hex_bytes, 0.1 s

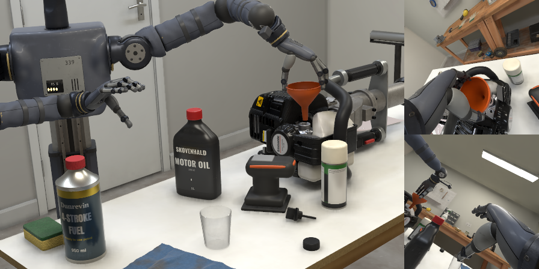R -209 469 1757, 80 41 -43, 35 -91 -21, 96, tips 15 -13 123, 21 105 124, 4 106 126, -13 107 122, -27 101 104. L 255 451 1811, 4 100 1, -98 4 18, 87, tips 15 2 124, 21 -99 125, 4 -100 125, -13 -94 121, -28 -94 107. Camera 740, -2 30 95, 100 5 0

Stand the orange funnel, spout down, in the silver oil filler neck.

800800800800800800000800800800800800800800800800800800800800800800800800800800800800400800800800800800800800800800800800800800800800
